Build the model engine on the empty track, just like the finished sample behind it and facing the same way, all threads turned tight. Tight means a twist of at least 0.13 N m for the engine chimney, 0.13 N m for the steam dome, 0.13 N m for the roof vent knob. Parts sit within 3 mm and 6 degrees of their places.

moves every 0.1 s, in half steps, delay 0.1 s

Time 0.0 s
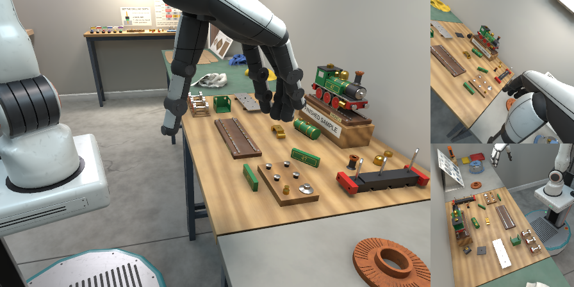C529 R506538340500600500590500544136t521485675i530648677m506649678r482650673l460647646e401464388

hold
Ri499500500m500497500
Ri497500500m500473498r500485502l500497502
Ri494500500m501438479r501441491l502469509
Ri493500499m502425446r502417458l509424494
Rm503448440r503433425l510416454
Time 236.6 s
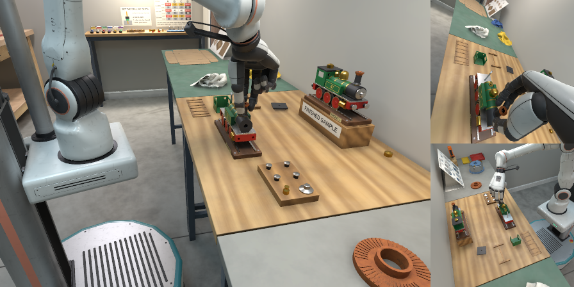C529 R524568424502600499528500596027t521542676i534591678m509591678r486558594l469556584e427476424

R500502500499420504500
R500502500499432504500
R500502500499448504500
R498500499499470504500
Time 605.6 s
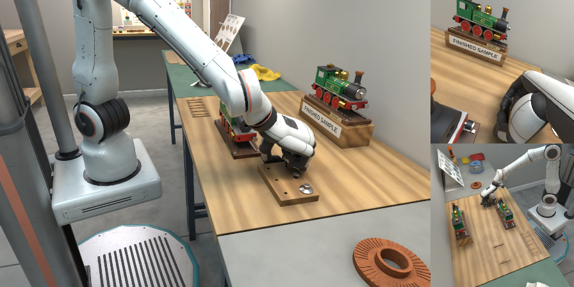C529 R551602407503596527599494509000t525550655i526581657m509562605r486557594l470555585e438489419

Rm500500496r500500496l501500497
Rt500503499i500497499m500500495r500500496l501500496
R499488502m500500495r500500496l501501496
R499468502499500502500m500500496r500500496l501501496
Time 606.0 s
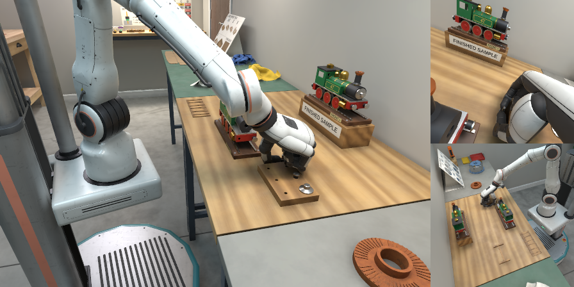C529 R551602407503596527599494509000t524549654i526580657m509562601r486557590l470555581e438489419

R504460498492502501500m500500496r500501496l500501497
R513464497480506502500m500500496r500501497l500501497
R521472497472508503500
R525472495466508503500m500501498r499502498
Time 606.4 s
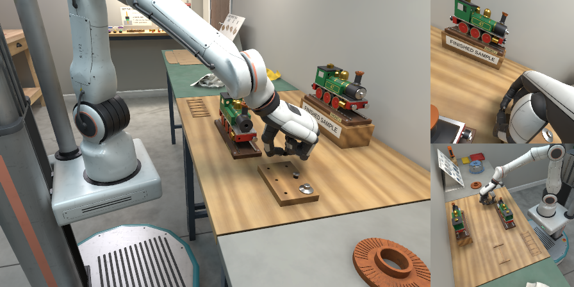C529 R552595406503598518600496506000t524549654i526580657m509562595r486557586l470557577e433488421

R525476495466508503500
R525476495467510501500
R524478496470508501500
R524478496470508501500
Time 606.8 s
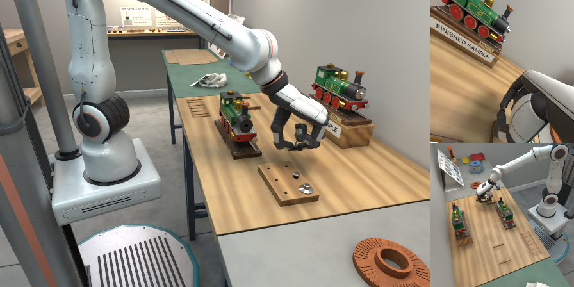C529 R558590403501600494600499500001t524549654i526580657m509563594r486559584l470557576e431488423

R521480497470508501500
R522480495470508501500
R524482494469508503500
R524486494468510504500
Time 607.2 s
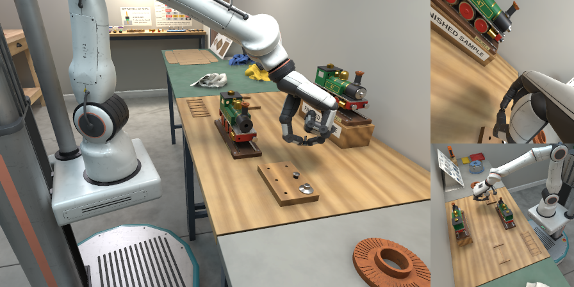C529 R563585401499596473600500494001t524549654i526580657m509563594r486559584l470557576e433488424

R525492492463510503500
R528502492463510503500
R528514492463510503500
R528526492463510503500
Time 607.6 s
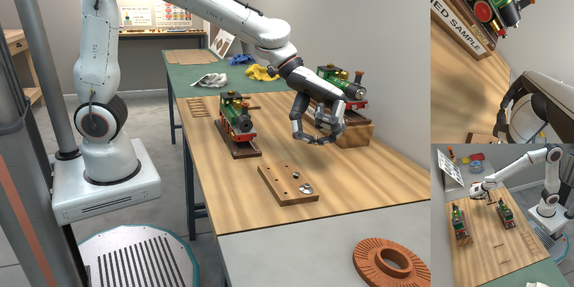C529 R569583398493586450599500486001t524549654i526580657m509563594r486559584l470557576e442489426

R528536492463510503500
R526540491462510502500
R523540491463510503500
R523536491466508503500
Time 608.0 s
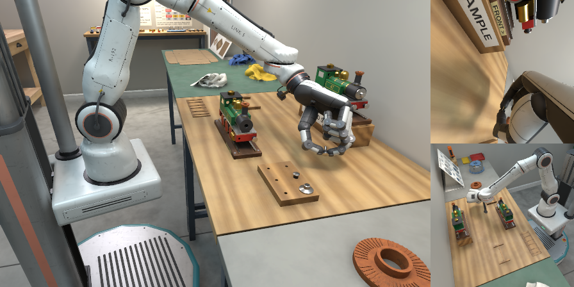C529 R575590395487570430598496479001t524549654i526580657m509563594r486559584l470557576e458494430

R519532493472506503500
R511528493480506502500
R504522495489504501500
R500516497
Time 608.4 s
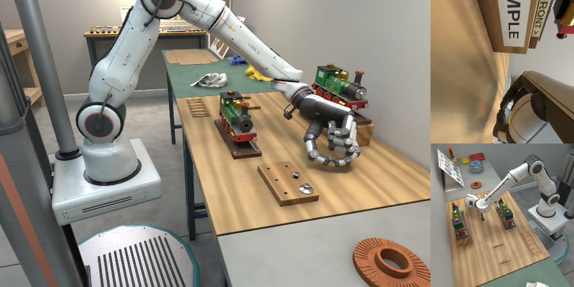C529 R579596393482556419596494474001t524549654i526580657m509563594r486559584l470557576e473502434

hold
hold
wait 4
R497498497
hold
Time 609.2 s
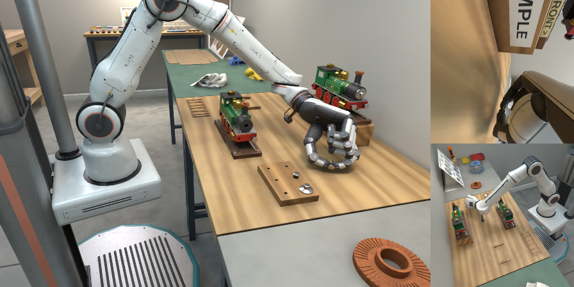C529 R579597393482556419596494474001t524549654i526580657m509563594r486559584l470557576e473502435

hold
hold
R497504500
R497508500
R498510499
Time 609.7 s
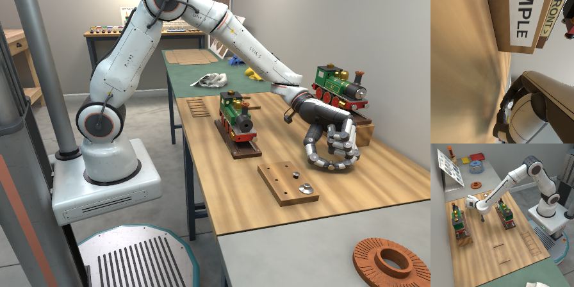C529 R579597393482556419596494474001t524549654i526580657m509563594r486559584l470557576e473502434

R498508499
R498504499
R497502500
Rm500500501
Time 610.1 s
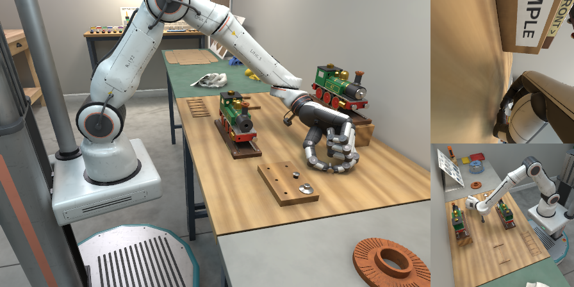C529 R579599393482556419596494474001t524549654i526580657m509563594r486559584l470557576e474503435

Rm500500502r500500501l500500501
hold
Rl501500501
Rt501502500i500498499
Rt500501500i500499500l501500500
Rt500499500i500501500l499500500
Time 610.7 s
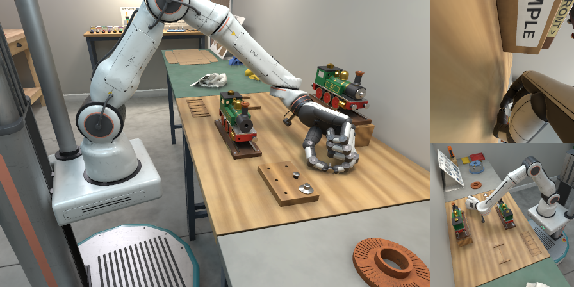C529 R579600393482556419596494474001t523550654i526580657m509563596r486559585l470557577e474503435

Rt500498500
Rt500497500i500502500
Rt500497500i499503500
Rt501493501i499508500m500500501r500500501l501500501
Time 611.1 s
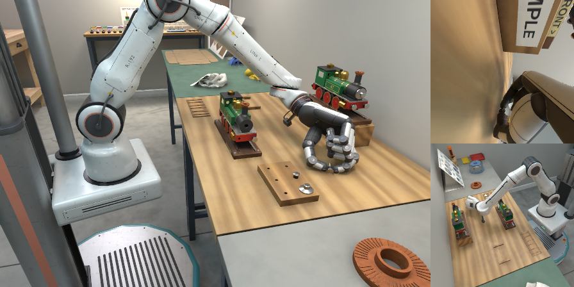C529 R579600393482556419596494474002t523548654i526581657m509563596r486559585l468557577e474503435

Rt501493501i499509499m500500503r500500503l501499503
R498498499t502493501i499505499l502498504
Ri500501500m500499507r500500503l501498504
R498496499t502497501m499499507r500500503l501499503
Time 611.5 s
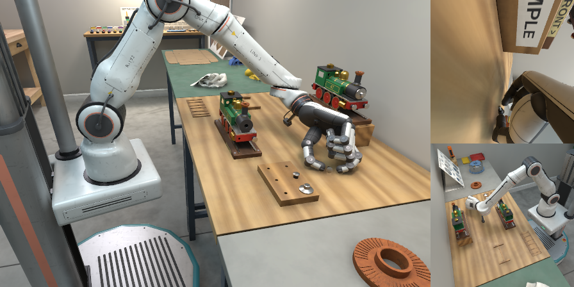C529 R579600393482556419596494474013t523542654i525590656m509563598r486559588l469556580e474503435

R498480499t502498501m499500503r500500503l500500503
R497464500503500500500m500500502r500500503
R497464500513500497500t500503500r500499502
R497476497524500494500t500505500
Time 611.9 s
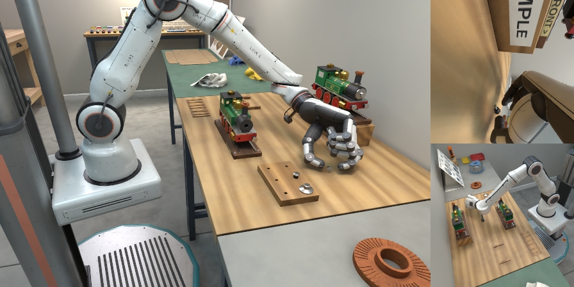C529 R579596393482556419596494474016t525539655i525590657m509562604r486558592l469555584e472502434

R497486495530500492500r500499501
R498492496533500491500
R497492497535500490500t499501499
R495492496536500488500
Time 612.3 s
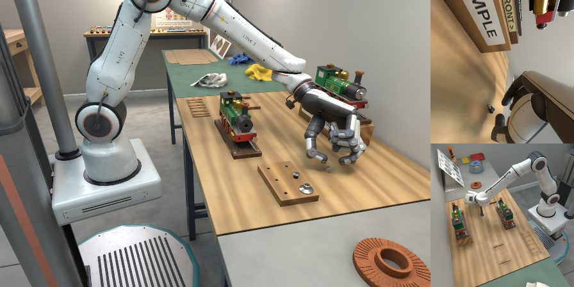C529 R579594393485572432596495473011t525544655i525590657m509561605r486557593l469555584e465497430

R495492496537500490500
R498492496536498491500
R497494495536500491500
R497494495536500488500
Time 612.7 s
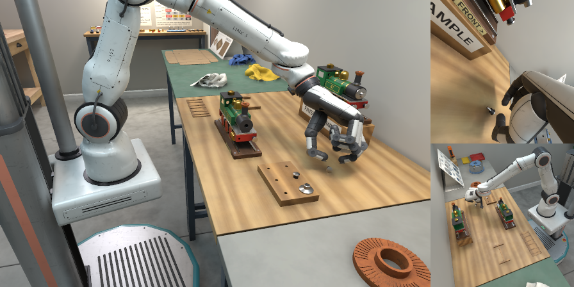C529 R579593394491588454596495472010t524544654i525590657m509561605r486557593l469555584e457494426

R497496495536500488500
R497496495536500491500
R497496495533500491500
R497496495533500491500
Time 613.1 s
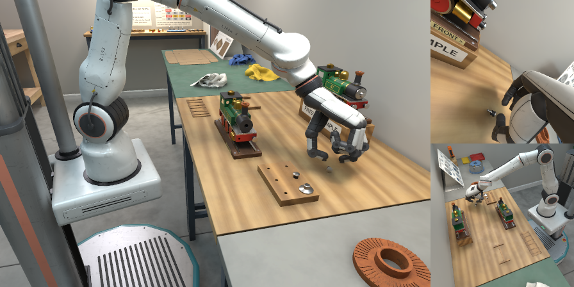C529 R579593394498598479596496471010t524544654i525590657m509561605r486557593l469555584e452492422

R495498493533500491500
R497498495530500492500
R497498495530500492500
R495500496530500492500
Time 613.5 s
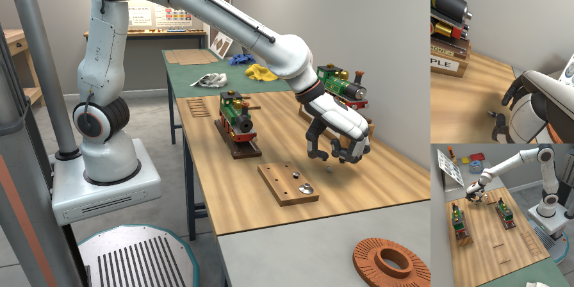C529 R579593394504600502596497471010t524544654i525590657m509561605r486557593l469555584e450491419

R495500496530500492500
R497500497533500491500
R500504497530500492500
R498516499521500494500
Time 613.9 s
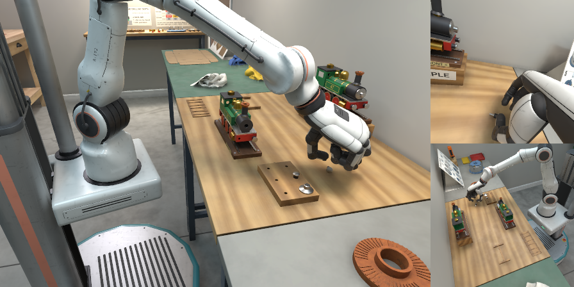C529 R579593394511596527595497470010t524544654i525590657m509561605r486557593l469555584e451492415

R497520500513500497500
R499512502
hold
hold
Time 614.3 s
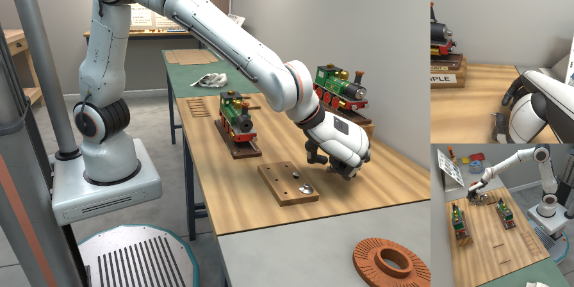C529 R579596395513593535595498470010t524544654i525590657m509561605r486557593l469555584e453493413

hold
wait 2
R497498503501500498500
hold
hold
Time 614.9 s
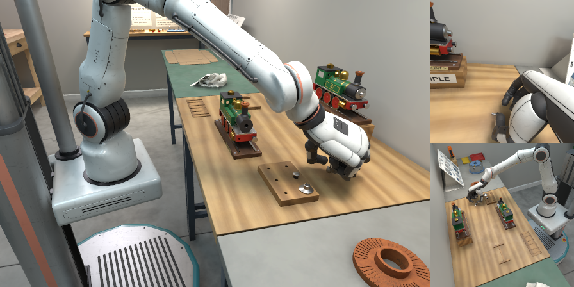C529 R579596395513593535595498470010t524544654i525590657m509561605r486557593l469555584e453493413

R499512502497502497500
R497526503497504495500
R497530503
R499522502
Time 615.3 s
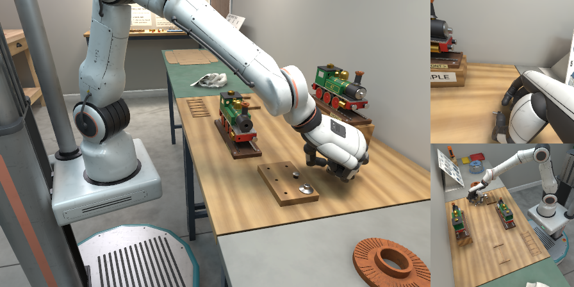C529 R579599395515593534595495469010t524544654i525590657m509561605r486557593l469555584e453493413

R500510500
hold
R497500500t500499501
hold
hold
R499502502
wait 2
Rt499504501i500495500
hold
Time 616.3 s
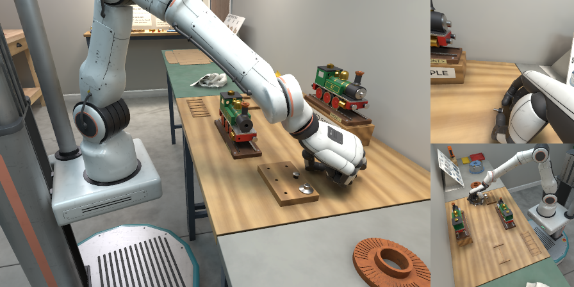C529 R579602395516593534595495469010t525545654i525590657m509561605r486557593l469555584e454493413

Ri501495500
Rt500503500i501495500
Ri501495500
Rt499503500i500495500
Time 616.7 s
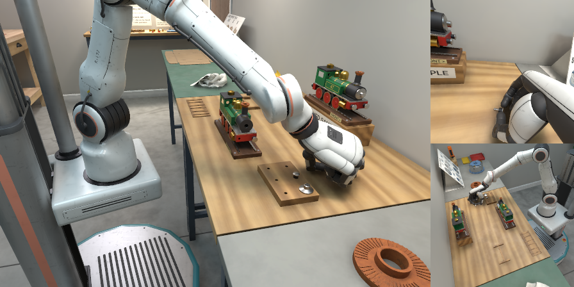C529 R579602395516593534595495469003t525548655i526584657m509562605r486557593l469555584e454493413

Rt500499500i500499499
Rt499500499i500498498m500500497r500500497l501501498
R499500502m500499495r500500496l501501496
R499496502t499502500i500497499m500500495r500500496
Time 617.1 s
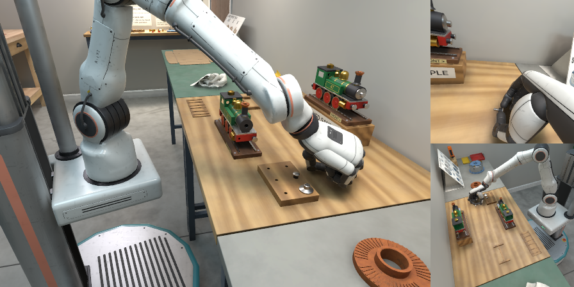C529 R579602395516593534595495469002t525549654i526582657m509562604r486557593l470556584e454493413

R499490502m500500496r500500496l500501497
R500486500t500502500m500501496r500501496l500501497
R498484499
R497482500
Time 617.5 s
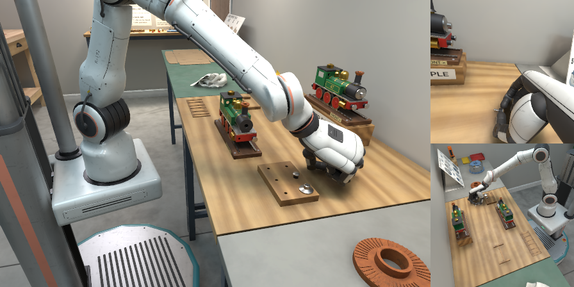C529 R579601395516593534595495469001t524549654i526581656m509562598r486558587l469557579e453493413

R499484502
hold
hold
hold
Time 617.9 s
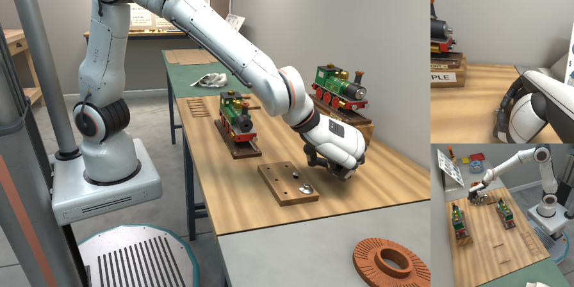C529 R579598395516593534595495469001t524549654i526581656m509562597r486558586l469557578e452493414

R482488503501496496500
R460476508504490493500
R437466510506486490500
R423464514509482486500
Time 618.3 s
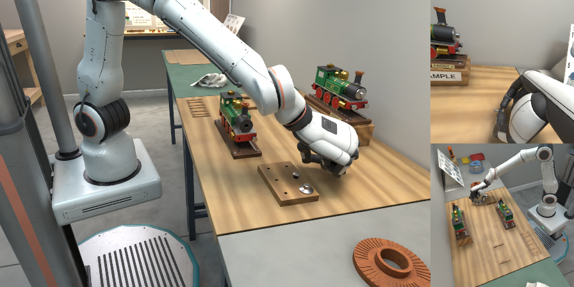C529 R573595397518592536596492473001t524549654i526581656m509562597r486558586l469557578e448491415

R412468515510478485500
R405474517513476485500
R402482517513474485500
R401486519513474485500t501503499
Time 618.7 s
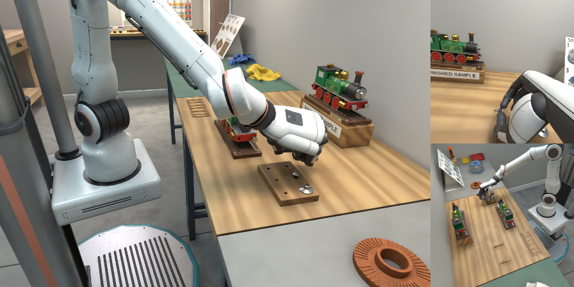C529 R554588400523586545597481487001t524549654i526581656m509562597r486558586l469557578e435488419

R400490520514472483500
R402496520516472484500m500500499r500501499
R413508516513476487500t501503499l501500499
R429520513511478491500
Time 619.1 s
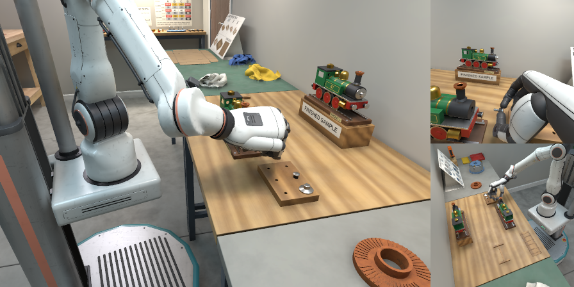C529 R534586405525579556595468503001t525549654i526581657m509562596r486558586l469557578e428488422

R450522516509484495500
R469518516507490498500
R484510516
R493504515
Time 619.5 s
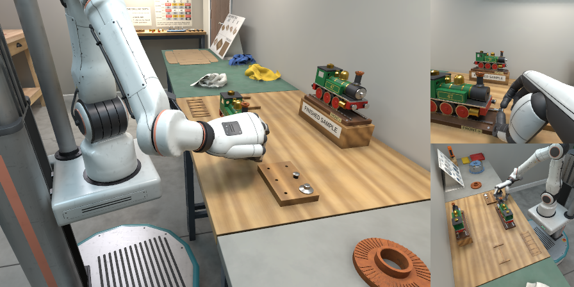C529 R524590409524575561592463509001t525549654i526581657m509562596r486559585l470557577e429488420

hold
R499500504502498501500
hold
hold
